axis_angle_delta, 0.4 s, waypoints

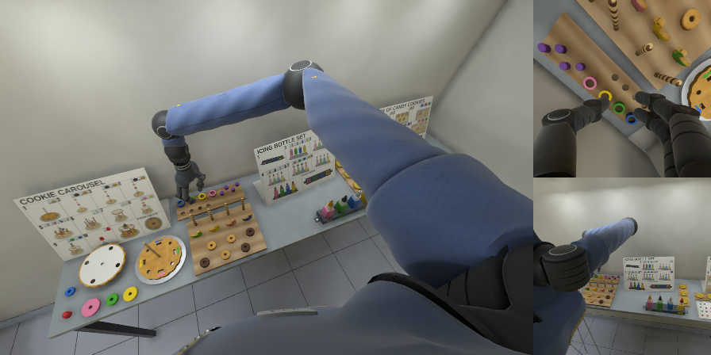R 734 150 125, 1 2 -100, -75 66 1, 40, tips 0 -32 177, 15 30 178, -15 31 178. Base. Head -15 50. Camera 140 -16 881, 61 -17 -77, -26 -97 0

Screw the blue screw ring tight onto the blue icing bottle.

position: 3.5 9.0 -5.4; rotation: 0.02 -0.24 -0.97 4.9; gripper: 4.0; thumb: 0.0 0.0 0.0; index: 0.0 0.0 0.0; middle: 0.0 0.0 0.0
base: 0.0 0.0 -0.1
head: 0.1 0.0
